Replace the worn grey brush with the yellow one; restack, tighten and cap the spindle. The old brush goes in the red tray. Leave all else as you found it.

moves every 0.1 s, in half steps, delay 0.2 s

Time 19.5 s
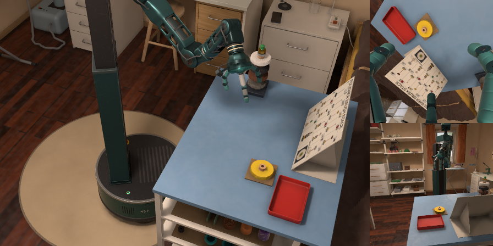C545 R561790584526596487496514599131t500426652i564537653m436537653e513791635

R500552500e500540500
R500542500e503534498
R500540500e505532497
R500542500e505534497
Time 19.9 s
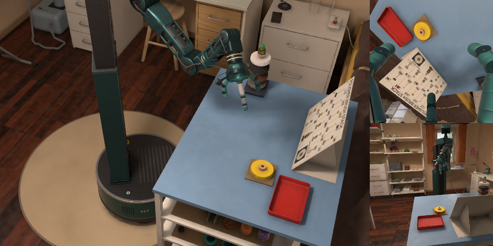C545 R561801584526596487496514599131t500426652i564537653m436537653e513801635

R500544500e503536498
R500542500e503534498
R500540500e505532497
R500542500e503534498
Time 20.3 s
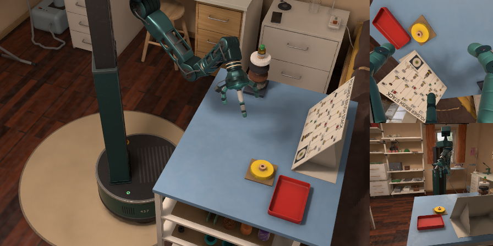C545 R561809584526596487496514599131t500426652i564537653m436537653e513810635

R500542500e503534498
R500542500e503534498
R500540500e505534497
R500542500e505536497
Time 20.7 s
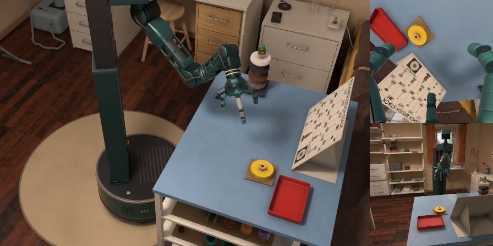C545 R561818583526596487496514599131t500426652i564537653m436537653e513818635

R500544500e503538498
R498546501e503538498
R498546501e503538498
R500546500e503538498
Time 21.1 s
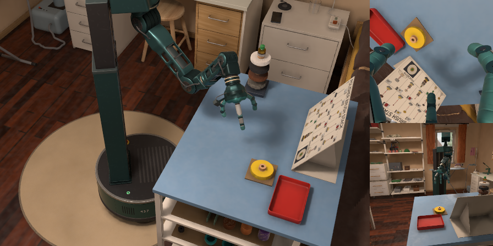C545 R561826583526596487496514599131t500426652i564537653m436537653e513825635

R500544500e503536498
R501542502e505534497
R500544500e505536497
R500546500e503538498
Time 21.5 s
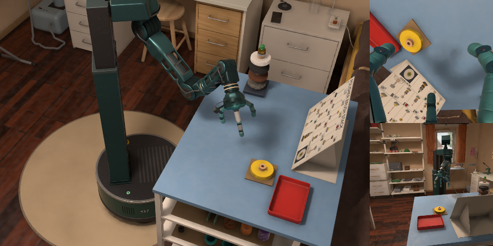C545 R561837584526596487496514599131t500426652i564537653m436537653e513837635

R500544500e503536498
R500542500e503534498
R500542500e503534498
R500540500e505532497
